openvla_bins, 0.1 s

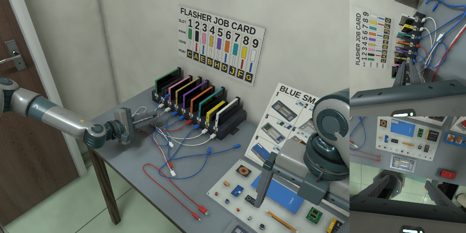R 228 199 489, 1 77 64, 77 40 -50, 128. L -86 -2 1045, 71 -26 65, 10 96 28, 12. Base. Camera 756, -1 -77 -64

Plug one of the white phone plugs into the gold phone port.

128 128 128 128 128 128 255 132 124 131 135 117 121 0 128 128 128
